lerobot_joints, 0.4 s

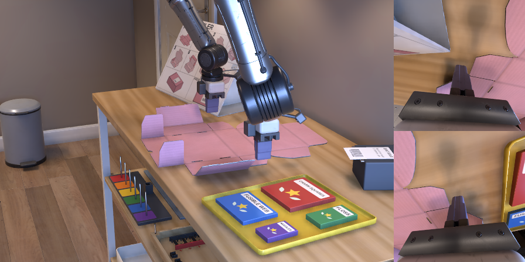R joints 16 13 -69 87 18 -86 70, 292 -19 43, -1 -8 -100, -7 -99 8, 0. L joints 48 56 -112 90 48 -41 -123, 322 404 42, 1 8 -100, -7 -99 -8, 0. Torso joints 671. Base. Camera -397 -1339 645, 34 88 -34, 93 -36 -1
{"right_j1.pos": 15.9, "right_j2.pos": 13.0, "right_j3.pos": -69.3, "right_j4.pos": 87.0, "right_j5.pos": 18.4, "right_j6.pos": -85.5, "right_j7.pos": 69.7, "right_grip.pos": 0, "left_j1.pos": 48.0, "left_j2.pos": 56.5, "left_j3.pos": -112.2, "left_j4.pos": 90.2, "left_j5.pos": 47.9, "left_j6.pos": -41.0, "left_j7.pos": -122.8, "left_grip.pos": 0, "t1.pos": 670.8, "forward.pos": 0.0, "left.pos": 0.0, "turn_left.pos": 0.0}

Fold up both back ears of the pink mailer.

{"right_j1.pos": 15.7, "right_j2.pos": 10.2, "right_j3.pos": -69.7, "right_j4.pos": 79.3, "right_j5.pos": 17.6, "right_j6.pos": -78.9, "right_j7.pos": 68.5, "right_grip.pos": 0, "left_j1.pos": 45.5, "left_j2.pos": 52.3, "left_j3.pos": -112.4, "left_j4.pos": 84.1, "left_j5.pos": 49.1, "left_j6.pos": -36.8, "left_j7.pos": -123.3, "left_grip.pos": 1, "t1.pos": 671.5, "forward.pos": 0.0, "left.pos": -0.2, "turn_left.pos": 0.0}
